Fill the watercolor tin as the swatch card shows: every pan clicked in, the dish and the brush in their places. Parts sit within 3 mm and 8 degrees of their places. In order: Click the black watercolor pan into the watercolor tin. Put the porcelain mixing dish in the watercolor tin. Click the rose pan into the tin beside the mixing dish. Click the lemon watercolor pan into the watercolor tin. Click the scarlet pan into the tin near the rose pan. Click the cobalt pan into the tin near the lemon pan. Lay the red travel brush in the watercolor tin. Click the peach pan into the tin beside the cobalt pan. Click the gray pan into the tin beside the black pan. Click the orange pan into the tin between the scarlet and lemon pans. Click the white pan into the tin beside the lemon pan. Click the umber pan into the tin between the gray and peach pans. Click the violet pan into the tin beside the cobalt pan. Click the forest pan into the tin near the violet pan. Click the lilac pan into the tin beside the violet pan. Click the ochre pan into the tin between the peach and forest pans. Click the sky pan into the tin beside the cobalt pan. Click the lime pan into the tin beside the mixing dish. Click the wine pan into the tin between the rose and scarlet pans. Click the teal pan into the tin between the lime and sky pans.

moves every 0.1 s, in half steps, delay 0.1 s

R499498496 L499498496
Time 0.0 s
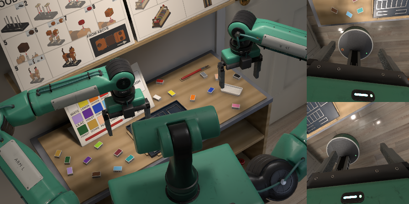C544 R553763533500600500595500531110e634724491 L465769494500600500595500530110e377726464

B501495500
B504484500
B508469500
L508500504 B512457500
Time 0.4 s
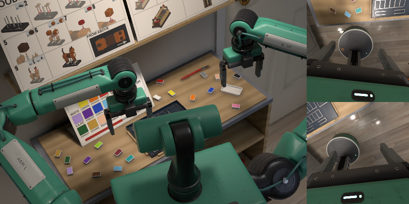C544 R558762536500600501595499531110e640724495 L470769497500600500595500530110e384726468

L510500505 B514450501
B514449500
B512455500
B509466500
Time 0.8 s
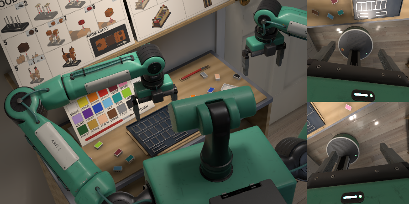C544 R579763550499600500595501531110e659724507 L491769510499600500595501530110e402726480

B505480500
hold
hold
R497496497
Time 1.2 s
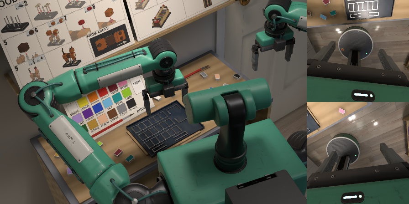C544 R582762552500600500595500531110e663723510 L494769512500600500595500530110e406726482

hold
hold
hold
hold
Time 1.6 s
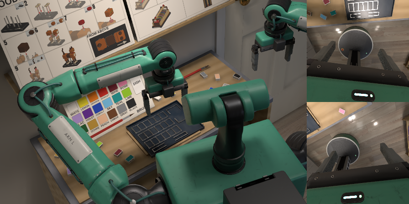C544 R583763553500600500595500531110e663724510 L495769513500600500595500530110e406726483

hold
R499500496 L499502496
R499512498e499514503 L499512498e501516502
R499528498e497528503 L499526498e501532502
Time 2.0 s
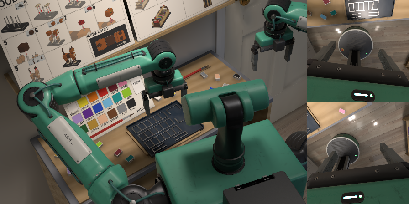C544 R582764552500600500595500531110e663725510 L494770512500600500595500530110e406727483

R499540498e499540503 L499540498e501542502
R499548498e499544503 L499550498e499546503
R499544496e499542503 L499546496e499546503
R499536496e497538503 L499538496e500542500
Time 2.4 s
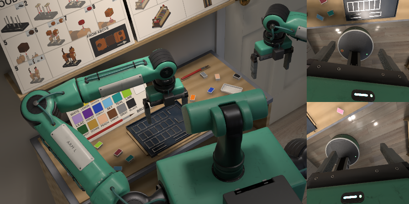C544 R582774552500600500595500531110e664734510 L494780512500600500595500530110e406736483

R499536496e497538503 L499538498e500542500
R499538496e497538503 L497536499e500542500
R497536499e497538503 L497536499e500540500
R497538499e497540503 L499538498e500540500
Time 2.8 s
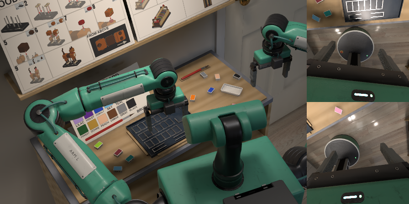C544 R582783552500600500595500531110e663743510 L494789513500600500595500530110e406745483

R499536496e497540503 L499538496e501542502
R499528496e496534501 L499528496e500536500
R499514498e496520501 L499514498e502524499
hold
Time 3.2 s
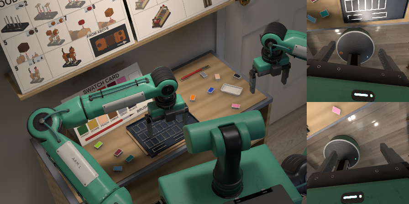C544 R582789552500600500595500531110e663750510 L494795513500600500595500530110e406752483

hold
R499498496
hold
R499498498500500500460
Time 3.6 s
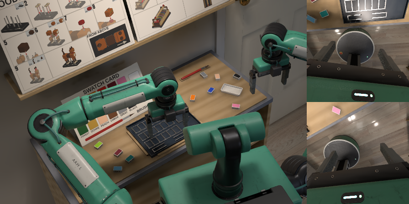C544 R582789552500600500595500531110e663750510 L494795513500600500595500530110e406752483

R497504510500510500460 L487500492
R492514524500522500460 L469500484
R485526546500530500470 L443498476
R479536565500534500500 L420498467
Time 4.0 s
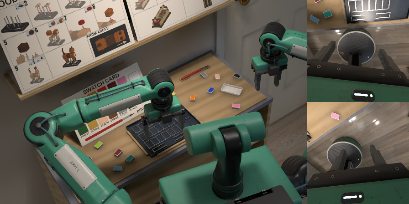C544 R581793558500600500599500517044e661750513 L488795510500600500595500530110e401754478

R475542579502536499500e454486542 L405500462
R474546586502536499500e448486544 L400500457
R474546588502536499500e444494550 L397498456
R474548588502536499500e440500551 L398498458
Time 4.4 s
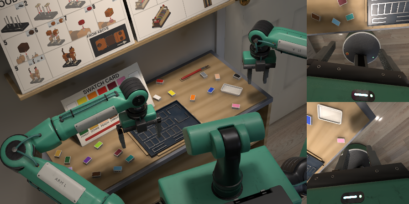C544 R575803577500600500599500489044e650747522 L466795501500600500595500530110e385760459

R475548590502536499500e437504550 L398498458
R477548589502536499500e435510551 L398500458
R476548587503536501500e432516552 L400500457
R474548588503536501500e426518550 L400500457
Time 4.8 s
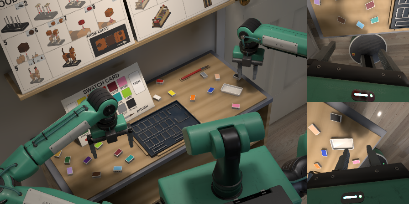C544 R569813597500600499593499463044e636749533 L444795493500600500595500530110e374767435

R478544580502536499500 L407498461
R482536568502536499500 L423498468
R487526552503532501500 L444498475
R493516532503528501500 L464498483
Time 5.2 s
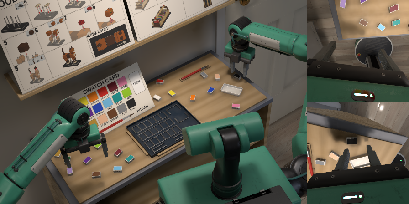C544 R565822612500600499580499440044e623754541 L426795486501600500595499530110e371773417

R497510516502518499500 L481498490
R499508504500508500500
hold
R502500499
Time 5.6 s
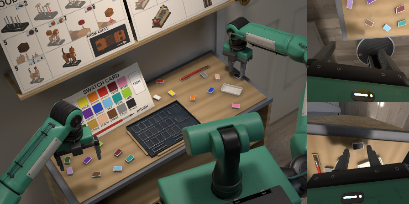C544 R564824615500600499574499433044e620755542 L424795485500600500595500530110e371773414

hold
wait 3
L502498499
R503498497 L504496499
hold
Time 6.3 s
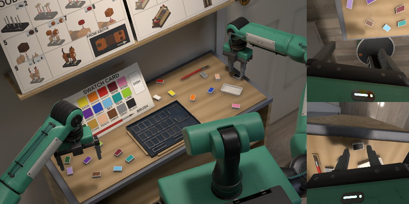C544 R564824615500600499574499433044e621755542 L424795485500600500595500530110e371773415

R503498497
hold
hold
R502518499
R504534501
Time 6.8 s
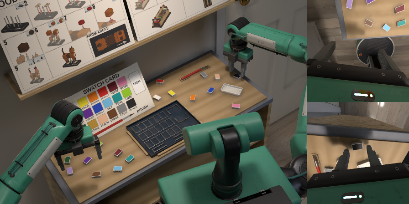C544 R565824614500600499574500433044e621756542 L424795485500600500595500530110e371773415

R504528501
R502510499
R501502497
hold
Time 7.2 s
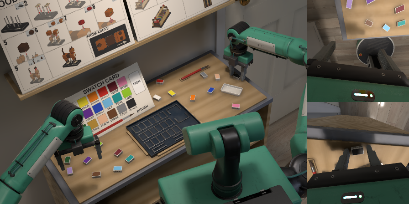C544 R565829615500600499574499433044e621757543 L424795485500600500595500530110e371773415

hold
R501498497502500499474
hold
hold
hold
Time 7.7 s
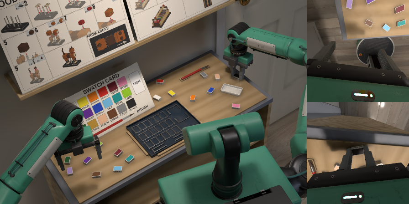C544 R565829615501600500574500433029e621757542 L424795485500600500595500530110e371773415

R500496500
R500482500
R499470496
R488474485501502502500e495484498
R475486471500506500500
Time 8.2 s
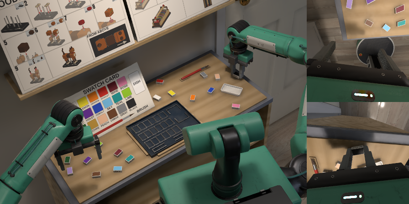C544 R565825614500600500574500433029e621755542 L424795485500600500595500530110e371773415

R458492454500506500500
R442494438498506501500
R432492429498508501500
R428492424500508500500e480474497
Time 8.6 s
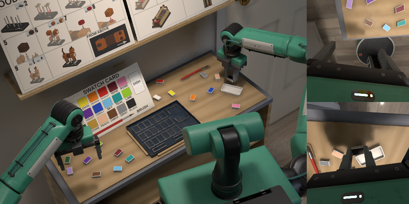C544 R554824603500600500571500429029e620751541 L424795485500600500595500530110e371773415

R430492423500506500500e475472496
R430492423498506501500e472478499
R428492424499508503500e467480501
R428492424501508502500
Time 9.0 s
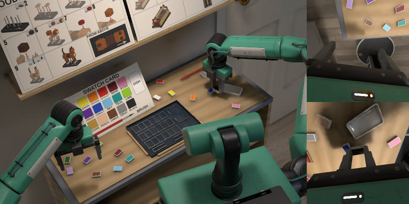C544 R538823586500600500567500425029e614745540 L424795485500600500595500530110e371773415

R430492423500506500500
R428492424498506501500
R428492424498508501500e447478500
R431492425500508500500e442474498
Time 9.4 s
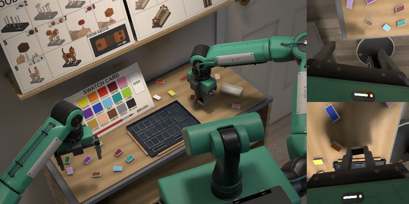C544 R522822570500600500562500422029e604740540 L424795485500600500595500530110e371773415

R430492423500506500500e442478498
R431492425499506503500e439482496
R440494434499508503500
R451494445500508500500
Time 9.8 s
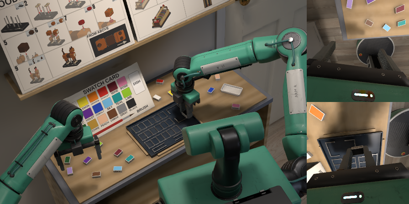C544 R506820553500600500558500418029e592735538 L424795485500600500595500530110e371773415

R468496463500506500500
R481498477
R492502488501502502500
R499504496
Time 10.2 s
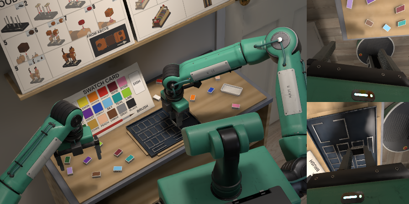C544 R500820546500600500555500416029e587733538 L424795485500600500595500530110e371773415

R502502499
hold
hold
R504504501504500494500
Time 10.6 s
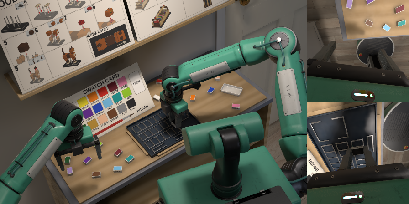C544 R499821546500600500554500416029e586734538 L424795485500600500595500530110e371773415

R504510501507502489500
R504524501506502492500
R504536501
R504532499
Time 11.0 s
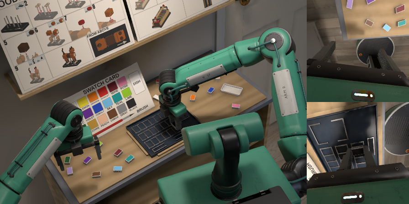C544 R500826546506600504554500416029e582734538 L424795484500600500595500530110e371773415

R502518499500500500500
R501514497
R501518497
R501520497
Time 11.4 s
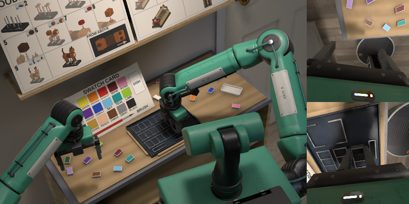C544 R500828546506600504554500416029e581736539 L424795484500600500595500530110e371773415

hold
R502510499
R502500499500500500510e497496497
R502498499500500500506
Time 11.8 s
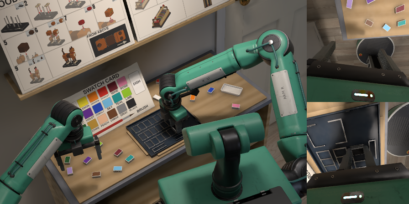C544 R500828546506600504554500416029e581736539 L424795485500600500595500530110e371773415

hold
L504496499500500500500
hold
hold
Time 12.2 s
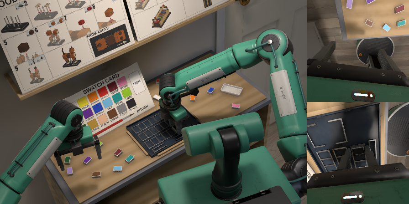C544 R500828546506600504554500416035e581735538 L424795485500600500595500530110e371773415

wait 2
R503478497
R504462501
R517470511500512500500
R532486525498524501523
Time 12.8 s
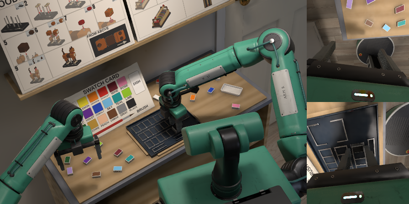C544 R500824547506600504553500415035e583733537 L424795485500600500595500530110e371773415

R553494542499530503500
R572496557499534503500e559500500
R581498565499536503500
R583498566501536502500e572522506 L501498497
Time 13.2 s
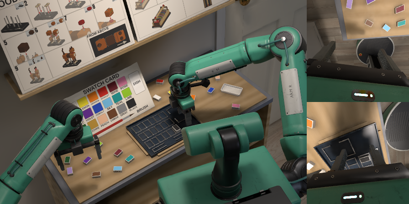C544 R513822557505600501531500405058e596733537 L424795485500600500595500530110e371773415

R586500567501536502500e578536510
R586502569501536502500e578546510
R587502571501536502500e570546507
R584502570501534502500e560538502
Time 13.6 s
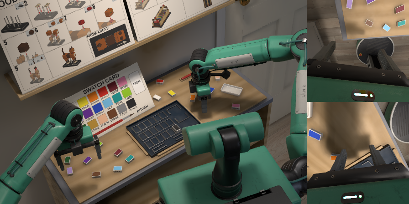C544 R531823573503600500503500400058e613742539 L424795485500600500595500530110e371773415

R584500568501534502500e558542501
R583502566501536502500e549540500
R575504560503536501500
R560504549503534501500
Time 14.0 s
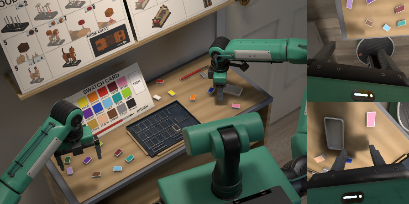C544 R549823588501600499476499403058e625749538 L424795485500600500595500530110e371773415

R542504534500530500500
R526506520500526500500e510516503
R512506509502516499500e506522506
R504506501e504518505
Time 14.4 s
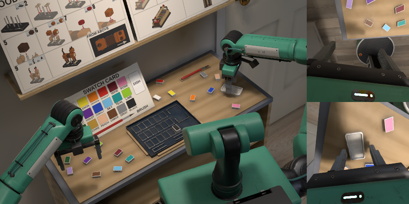C544 R557825595500600499457499410058e628751538 L424795485500600500595500530110e371773415

R501504497
hold
hold
R501508497
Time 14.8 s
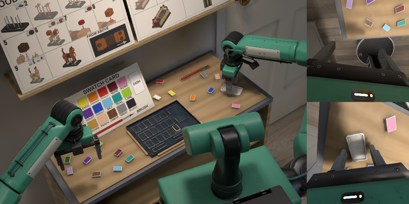C544 R557826595500600500455500411058e629753538 L424795485500600500595500530110e371773415

R501518497501498502500
R502518499
R502508499500500500500
hold
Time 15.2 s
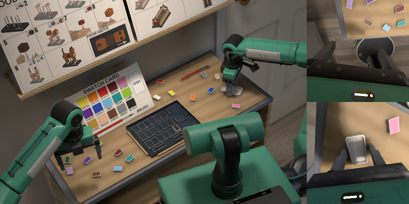C544 R557829595500600500456500410058e629755539 L424795485500600500595500530110e371773415

hold
R501500497500500500479
hold
hold
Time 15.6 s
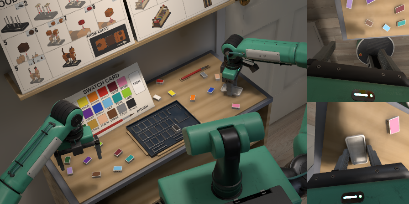C544 R557829595500600500456500410043e629755539 L424795485500600500595500530110e371773415

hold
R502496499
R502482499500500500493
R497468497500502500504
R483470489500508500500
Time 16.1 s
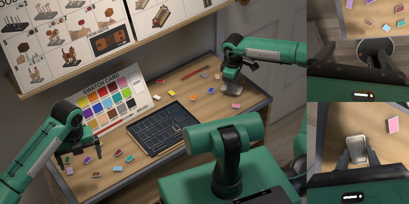C544 R557826595500600500455500411043e629754538 L424795485500600500595500530110e371773415

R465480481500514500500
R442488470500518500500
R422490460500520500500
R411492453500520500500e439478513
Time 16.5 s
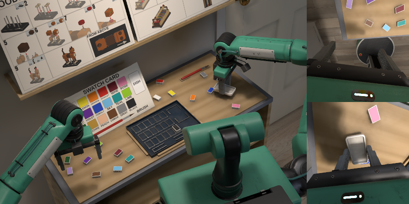C544 R545823589500600500444500417044e622751540 L424795485500600500595500530110e371773415

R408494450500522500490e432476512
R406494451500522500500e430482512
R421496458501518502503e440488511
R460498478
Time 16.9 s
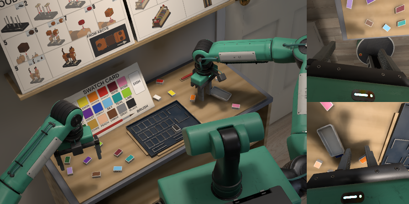C544 R525822579500600500432500427034e608746542 L424795485500600500595500530110e371773415

hold
hold
R517498507503494503521
R533498514506490506500
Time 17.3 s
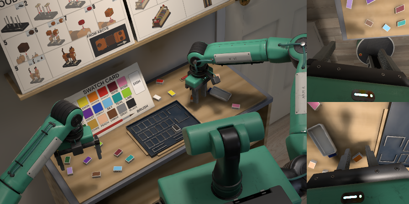C544 R525822579499600501433500426057e608746542 L424795485500600500595500530110e371773415

R557498524508486510500
R573498531508486512500
R574498533508486512500
R563498528508486510500
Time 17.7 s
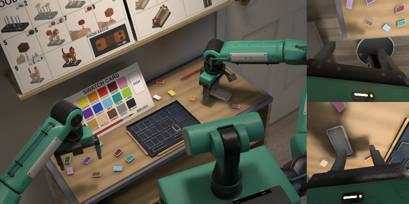C544 R539822585491599507441500420058e624750539 L424795485500600500595500530110e371773415

R545498520505486509500
R527500511505488509500e530510489
R512508504
R504514501
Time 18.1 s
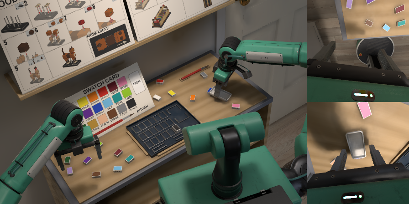C544 R545823589484598509447500415058e632752536 L424795485500600500595500530110e371773415

R501512497
hold
hold
hold
R500506500
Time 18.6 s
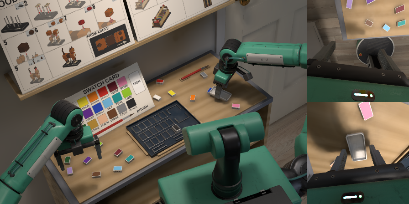C544 R545825589485598509447500415058e632753536 L424795485500600500595500530110e371773415

R499516503
R501514502
R500506500503500501500
hold
